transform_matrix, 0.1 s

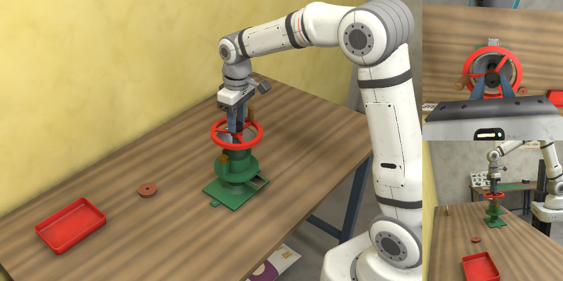R 167 -486 1055, 0 1 -100, 90 44 0, 33. Base. Camera 644 321 1709, -35 -72 -60, -88 46 -3
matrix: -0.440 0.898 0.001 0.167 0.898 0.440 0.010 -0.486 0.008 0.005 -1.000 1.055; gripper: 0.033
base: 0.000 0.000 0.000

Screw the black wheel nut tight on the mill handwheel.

matrix: -0.432 0.902 0.001 0.166 0.902 0.432 0.010 -0.487 0.008 0.005 -1.000 1.055; gripper: 0.043
